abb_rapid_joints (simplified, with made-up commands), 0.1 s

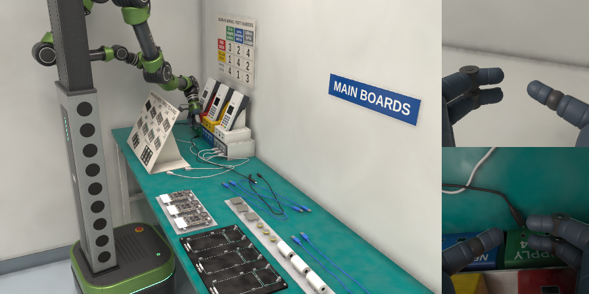R joints -37 20 55 -28 -104 -45, 459 5 854, 0 0 -100, 13 99 0, 23, tips 0 -21 130, 12 19 131, -12 19 131. L joints 1 -50 143 -1 -32 1, 393 231 1219, 98 3 19, 19 0 -98, 23, tips 0 20 130, 12 -20 130, -12 -19 130. Torso joints 797. Base. Camera -481 -1751 1557, 49 78 -38, 85 -53 0
T_ROB_R: MoveAbsJ [-37.2,20.5,54.7,-27.9,-104.0,-44.9], v10, fine, tool0;
T_ROB_R: g_MoveTo 22.6;
T_ROB_R: Set_thumb [0.0,-20.6,129.9];
T_ROB_R: Set_index [11.5,19.0,130.5];
T_ROB_R: Set_middle [-11.5,19.2,131.0];
T_ROB_L: MoveAbsJ [1.3,-50.2,142.7,-0.9,-31.7,1.1], v10, fine, tool0;
T_ROB_L: g_MoveTo 22.8;
T_ROB_L: Set_thumb [0.0,20.5,129.6];
T_ROB_L: Set_index [11.5,-19.6,130.4];
T_ROB_L: Set_middle [-11.5,-19.4,130.2];
Set_torso [797.0];
Set_base [0.0,0.0,0.0];

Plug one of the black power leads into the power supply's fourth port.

T_ROB_R: MoveAbsJ [-37.0,25.7,39.1,-27.5,-94.3,-40.8], v800, fine, tool0;
T_ROB_R: g_MoveTo 27.3;
T_ROB_R: Set_thumb [0.0,-22.9,129.9];
T_ROB_R: Set_index [11.5,21.5,130.5];
T_ROB_R: Set_middle [-11.5,21.7,131.0];
T_ROB_L: g_MoveTo 22.5;
T_ROB_L: Set_thumb [0.0,20.1,129.0];
T_ROB_L: Set_index [11.5,-19.6,130.3];
Set_base [0.2,0.0,0.0];
